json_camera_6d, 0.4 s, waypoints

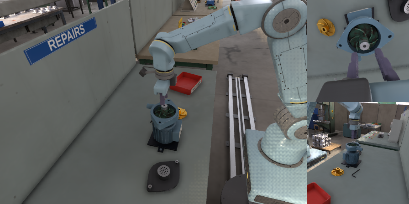R 45 -24 734, 5 80 60, -27 59 -76, 35. Camera 648, -6 -79 -61
{"arm": {"position": [0.045, -0.024, 0.734], "rotation": [0.960, 0.124, -0.250, -0.274, 0.593, -0.757], "gripper": 0.035}}

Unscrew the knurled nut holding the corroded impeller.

{"arm": {"position": [0.048, 0.004, 0.752], "rotation": [0.962, 0.122, -0.246, -0.269, 0.595, -0.758], "gripper": 0.035}}
